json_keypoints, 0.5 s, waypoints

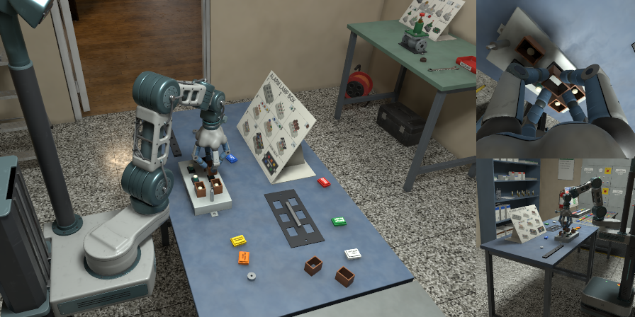R 434 317 114, 0 0 -100, 1 -100 0, 39, tips 0 -28 158, 24 0 157, 0 30 158, -24 0 156. Base. Camera 123 -855 1045, 27 75 -60, 95 -31 3
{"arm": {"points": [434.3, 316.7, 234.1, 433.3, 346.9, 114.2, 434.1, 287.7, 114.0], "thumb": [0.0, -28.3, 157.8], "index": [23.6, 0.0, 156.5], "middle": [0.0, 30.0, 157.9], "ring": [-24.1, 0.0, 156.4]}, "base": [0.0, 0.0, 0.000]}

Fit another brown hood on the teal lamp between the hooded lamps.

{"arm": {"points": [434.9, 318.7, 207.1, 434.2, 341.6, 87.2, 434.8, 297.0, 87.0], "thumb": [0.0, -21.0, 155.0], "index": [19.6, -1.0, 155.1], "middle": [0.0, 18.9, 154.2], "ring": [-21.1, -1.0, 155.5]}, "base": [0.1, 0.0, 0.000]}
